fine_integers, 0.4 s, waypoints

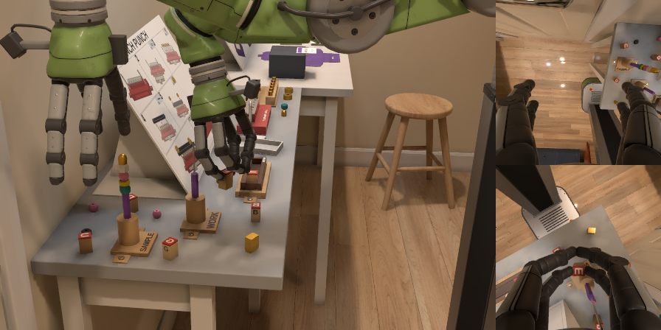R 367 21 113, -27 22 -94, 50 86 6, 0, tips 18 -8 143, 18 3 142, -18 15 146, -18 -15 146. L 509 287 256, 0 0 -100, 0 -100 0, 126, tips 18 74 147, 18 -74 147, -18 -74 147, -18 74 147. Base. Camera 275 968 542, 7 -91 -40, -100 -7 0
36710,2062,11280,-7152,-27207,-2122,0,1842,-827,14327,1842,314,14154,-1842,1549,14579,-1842,-1478,14585,50853,28749,25603,31399,12,-11,12610,1842,7400,14657,1842,-7407,14654,-1842,-7407,14654,-1842,7408,14654,0,0,0

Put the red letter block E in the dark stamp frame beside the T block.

35513,-3658,12081,1348,-27860,-1008,352,1842,-1015,14352,1842,499,14235,-1842,543,14213,-1842,-467,14238,50838,28779,25599,31407,12,-1,12610,1842,7400,14657,1842,-7408,14653,-1842,-7408,14653,-1842,7408,14653,11,-12,-1
